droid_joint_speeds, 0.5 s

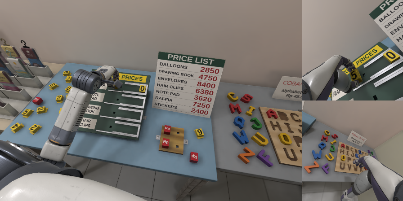R joints 87 88 -92 126 -124 62 -124, 470 -391 207, 0 0 -100, 98 -18 0, 96, tips 15 -12 123, 21 106 124, 4 106 125, -13 107 122, -28 104 102. L joints 2 28 15 118 17 -68 15, 539 422 145, 32 10 -94, -91 -24 -33, 29, tips 15 -25 124, 24 -69 125, 7 -69 125, -10 -42 56, -22 -42 51. Torso joints 751. Base. Head 25 49. Camera 121 32 638, 59 27 -76, 42 -91 0

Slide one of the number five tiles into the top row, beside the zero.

[0.00, 0.00, 0.00, -0.01, 0.00, 0.00, 0.00, 0.00, 0.000, 0.000, 0.000, 0.000, 0.000, 0.000, 0.000, 0.000, 0.000, 0.000, 0.000, 0.000, 0.000, 0.000, 0.000, 0.02, -0.03, -0.04, -0.04, -0.03, 0.03, 0.01, 0.85, -0.003, 0.017, 0.004, 0.001, -0.009, 0.002, 0.000, -0.006, 0.002, 0.000, 0.000, 0.000, 0.000, 0.000, 0.000, 0.000, 0.000, 0.000, 0.000, 0.00, 0.00]
